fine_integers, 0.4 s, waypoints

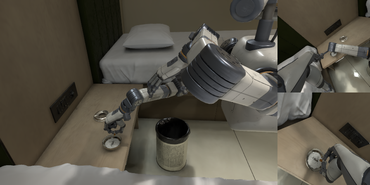R 568 -9 481, 1 0 -100, 100 1 1, 0, tips 17 37 106, 19 55 108, 7 45 64, -10 42 57, -22 41 52. L 327 46 748, -1 -3 -100, -100 -1 1, 96, tips 15 12 123, 21 -106 124, 4 -106 125, -13 -107 122, -28 -104 102. Camera 332 640 1091, 14 -85 -50, -99 -13 -6
56846,-853,48145,22031,22324,70,0,1741,3742,10626,1876,5546,10822,658,4463,6440,-1003,4231,5706,-2166,4095,5207,32690,4568,74805,22164,-21861,301,9600,1504,1200,12308,2111,-10566,12423,401,-10620,12530,-1255,-10690,12154,-2816,-10436,10223

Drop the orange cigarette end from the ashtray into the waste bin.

56839,-867,48145,22012,22305,-60,0,1757,4078,10471,1951,5129,10604,655,4483,6508,-1013,4256,5691,-2134,4094,5203,32690,4569,74792,22165,-21862,299,9600,1505,1198,12309,2111,-10565,12424,401,-10619,12530,-1256,-10692,12153,-2815,-10436,10223
